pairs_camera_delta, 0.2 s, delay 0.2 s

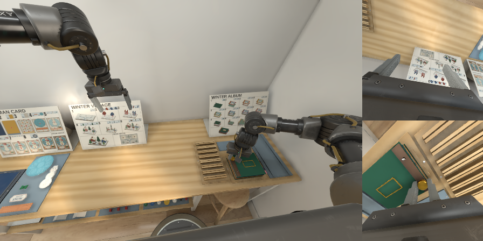R 300 220 702, 0 70 72, -97 -18 17, 24. L -282 -55 519, 0 70 72, -99 9 -9, 110. Base. Camera 714, 0 -70 -72

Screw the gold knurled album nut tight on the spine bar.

R: position x=+0 y=+0 z=+0 rotation rx=+0.0 ry=-9.1 rz=-9.4 grip=+15 | L: position x=+0 y=+0 z=+0 rotation rx=+0.1 ry=+0.0 rz=+0.0 | base forward=+0 left=+0 turn_left=+0.0
